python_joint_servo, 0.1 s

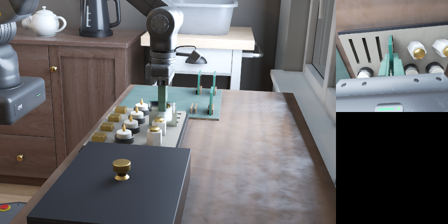R joints 8 52 73 0 54 -8, 621 -141 98, 0 0 -100, 1 -100 0, 7. Torso joints 435. Base. Camera 800 -1253 464, -14 94 -32, 99 15 1
arm.servo_j([0.132, 0.913, 1.281, -0.004, 0.947, -0.140])
arm.gripper.move(0.007)
torso.move(0.435)
base.move(0.000, 0.000, 0.000)

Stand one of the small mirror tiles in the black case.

arm.servo_j([0.133, 0.936, 1.287, -0.004, 0.917, -0.141])
arm.gripper.move(0.006)
